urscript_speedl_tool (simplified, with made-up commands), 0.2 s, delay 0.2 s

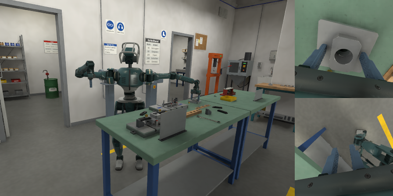R -535 280 1620, 0 100 0, -30 0 95, 26. L 588 466 1984, -1 100 0, 74 1 -68, 76. Base. Camera 502, 1 23 97, 100 -3 0

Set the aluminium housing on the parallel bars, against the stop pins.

right: speedl(in_tool([0.000, 0.000, 0.000, 0.00, 0.00, 0.00]), a=5)
right: rq_move(194)
left: speedl(in_tool([0.001, 0.000, 0.000, 0.00, 0.00, 0.00]), a=5)
left: rq_move(196)
set_base([0.000, 0.000, 0.00])
